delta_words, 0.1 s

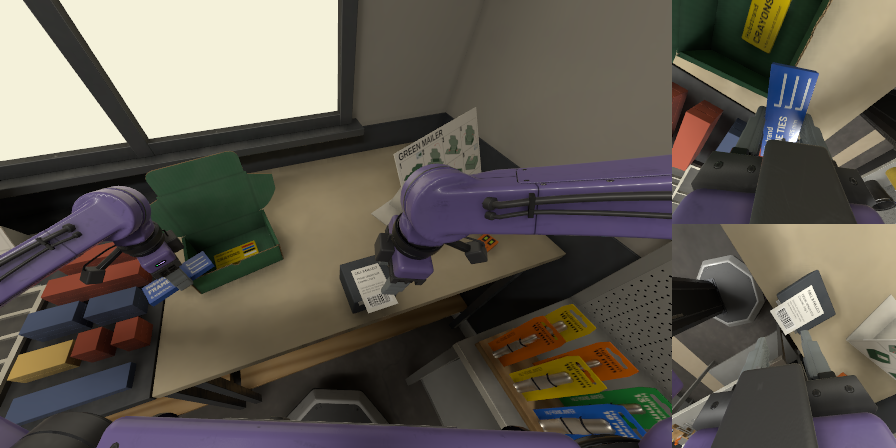R 99 401 217, -10 99 9, 3 -9 100, 47. L -358 493 264, 0 100 0, 71 0 -71, 49. Base. Head 2 50. Camera 1424, 0 76 65, 100 0 0

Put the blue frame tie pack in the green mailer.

R right 10 away 6 ccw 1 L right 5 up 1 away 10 cw 1 close 10 E500500
